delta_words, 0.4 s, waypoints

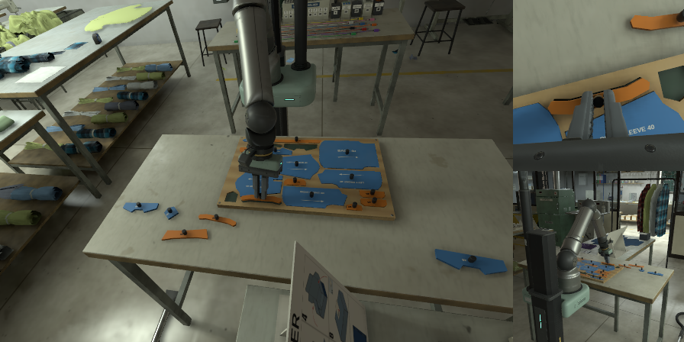R -58 570 475, -11 95 -30, -94 0 34, 11. Base. Camera 616, -9 71 70, 99 12 0

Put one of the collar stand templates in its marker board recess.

R down 9 close 11 B500500500
